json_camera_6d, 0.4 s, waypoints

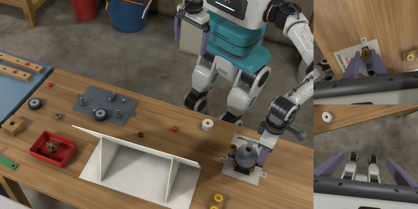R 138 -249 1449, -1 67 74, -71 -53 47, 128. L 378 186 1242, 0 67 74, -54 62 -57, 34. Base. Camera 2002, 1 -67 -74
{"right": {"position": [0.138, -0.249, 1.449], "rotation": [-0.705, 0.522, -0.479, -0.709, -0.526, 0.470], "gripper": 0.128}, "left": {"position": [0.378, 0.186, 1.242], "rotation": [0.844, 0.398, -0.359, -0.536, 0.622, -0.571], "gripper": 0.034}, "base": [0.000, 0.000, 0.000]}

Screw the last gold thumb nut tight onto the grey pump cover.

{"right": {"position": [0.138, -0.249, 1.449], "rotation": [-0.705, 0.522, -0.479, -0.709, -0.526, 0.470], "gripper": 0.128}, "left": {"position": [0.378, 0.186, 1.242], "rotation": [0.554, 0.617, -0.559, -0.833, 0.405, -0.377], "gripper": 0.000}, "base": [0.000, 0.000, 0.000]}
